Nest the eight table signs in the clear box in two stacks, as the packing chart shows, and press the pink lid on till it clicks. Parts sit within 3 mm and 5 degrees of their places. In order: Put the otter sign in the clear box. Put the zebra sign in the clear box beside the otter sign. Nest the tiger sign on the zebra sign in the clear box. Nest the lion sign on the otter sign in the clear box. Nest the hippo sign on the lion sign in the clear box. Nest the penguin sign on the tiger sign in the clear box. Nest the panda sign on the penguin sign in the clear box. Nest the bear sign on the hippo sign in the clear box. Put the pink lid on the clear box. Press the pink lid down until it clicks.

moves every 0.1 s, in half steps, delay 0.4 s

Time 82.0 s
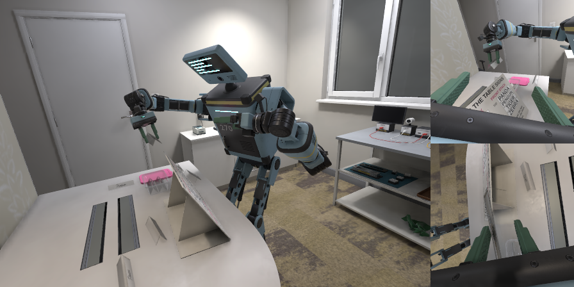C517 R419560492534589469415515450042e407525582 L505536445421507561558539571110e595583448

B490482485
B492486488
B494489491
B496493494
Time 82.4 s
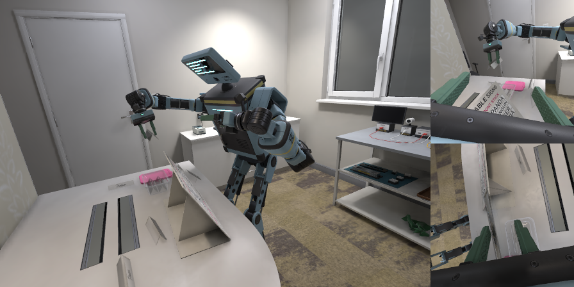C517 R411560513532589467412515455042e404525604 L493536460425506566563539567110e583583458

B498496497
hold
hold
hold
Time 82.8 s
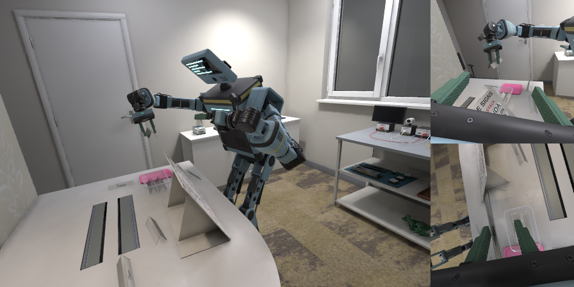C517 R407560524531589466410515458042e403525616 L488536469427506568565539565110e577583463

hold
hold
R501522504
R501550507
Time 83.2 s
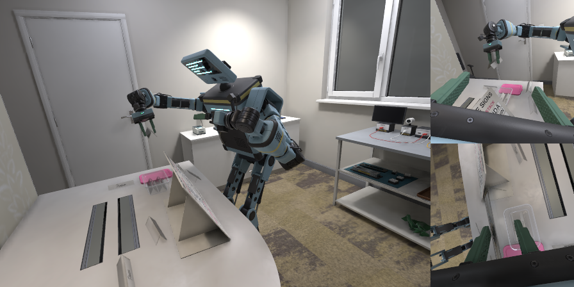C517 R407560524531589466410515459042e403525618 L487536469428506569565539565110e576583464

R500578506
R500598503
R500608503
R500608500
R500608500e500544500
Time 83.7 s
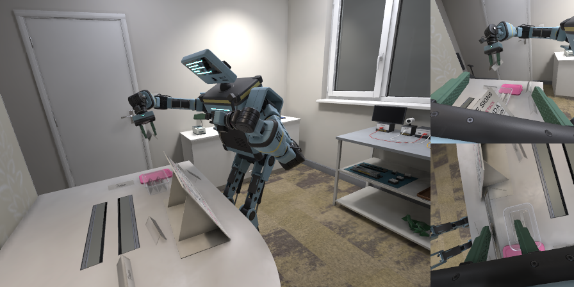C517 R407565525530589466410515459042e403528619 L487536469428506569565539565110e576583464

R501608499e501544496
R500606500e503548494
R501604501e504550493
R500584500e506540494
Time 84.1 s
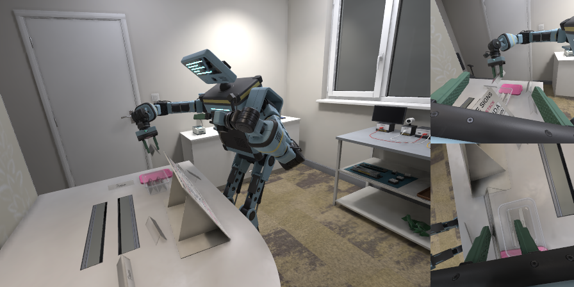C517 R407588526531589466410515458042e402539621 L487536469428506569565539565110e576583464

R500562500
R500532500
hold
R500500500
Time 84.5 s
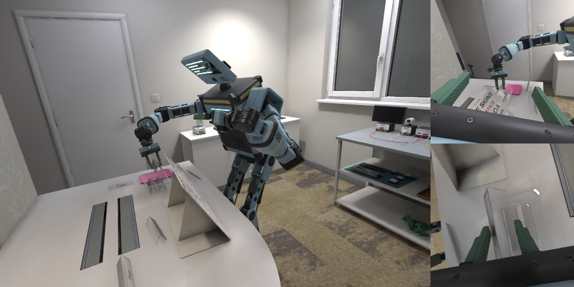C517 R407612526531589466410515458042e402549619 L487536469428506569565539565110e576583464

hold
R500502503
R500512511499500501500
R500526520499500504500
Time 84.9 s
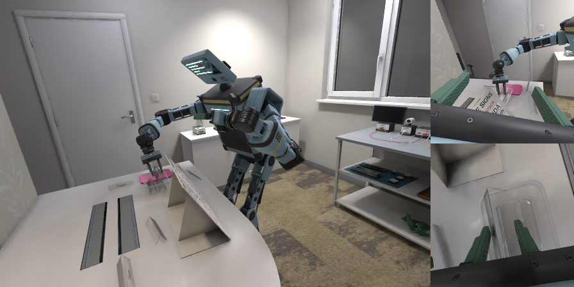C517 R407620526530589466410515458042e403554618 L487536469428506569565539565110e576583464

R500548517
R498560507
R501554501
R500538500
R500526500
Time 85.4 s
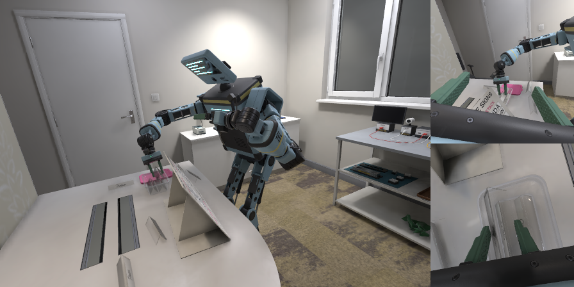C517 R407623528529589466410513458042e403555621 L487536469428506569565539565110e576583464

R500518500499502501500
R500510500
R500502500500500500500
hold
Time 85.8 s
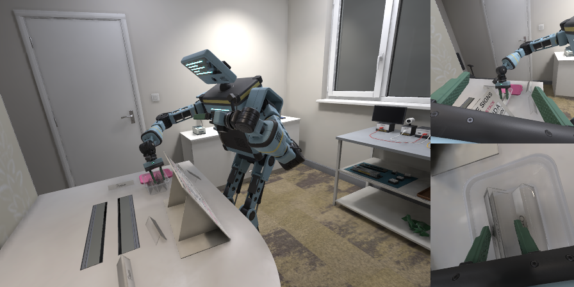C517 R407634529529589466410513458042e404560620 L487536469428506569565539565110e576583464

hold
R500502500500500500503
hold
R500492500
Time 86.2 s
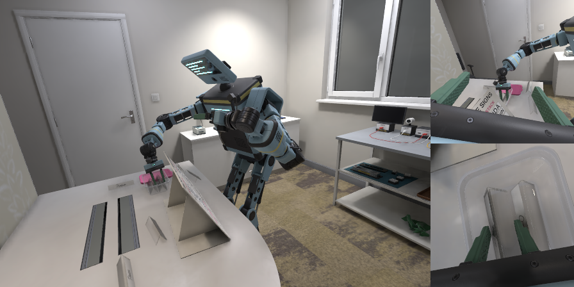C517 R407637529528589465410512459042e405562620 L487536469428506569565539565110e576583464

R500476500
R500448500
R500420500
R500408511e487446524
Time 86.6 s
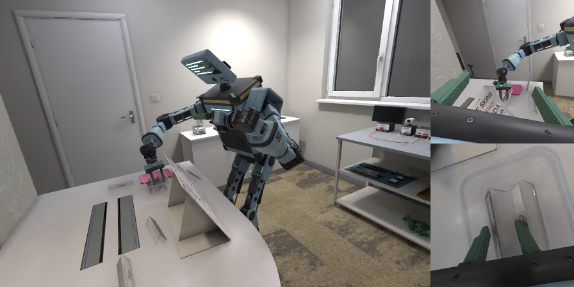C517 R407637529528589465410512459044e405562620 L487536469428506569565539565110e576583464

R505410531500500503500
R512436558498500507500
R517478584497500508500
R520508598496500510500
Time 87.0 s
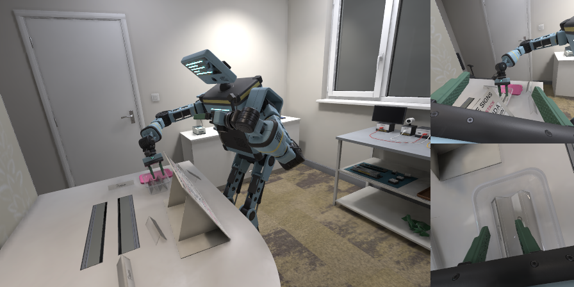C517 R407623529528589465410512459045e403556622 L487536469428506569565539565110e576583464

R521518602496500510500
R521518602496500510500
R521520602496500510500
R521518602496500510500
